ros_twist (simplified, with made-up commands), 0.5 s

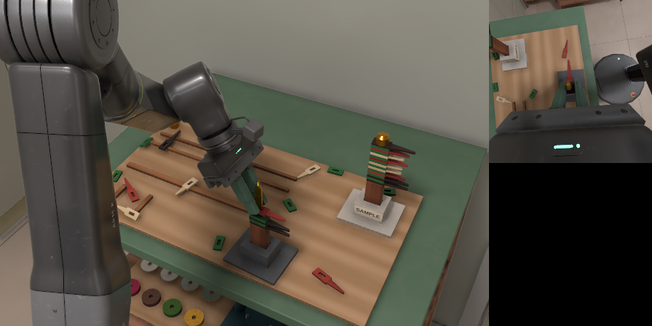R 471 -79 970, -12 -46 -88, -97 26 0, 16. Base. Camera -165 -300 1655, 70 26 -66, 31 -95 -4

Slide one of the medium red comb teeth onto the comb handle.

twist: {linear: {x: 0.000, y: 0.000, z: -0.021}, angular: {x: 0.01, y: 0.01, z: 0.01}}
gripper: {position: 0.031}
cmd_vel: {linear: {x: 0.000, y: 0.000}, angular: {z: 0.000}}
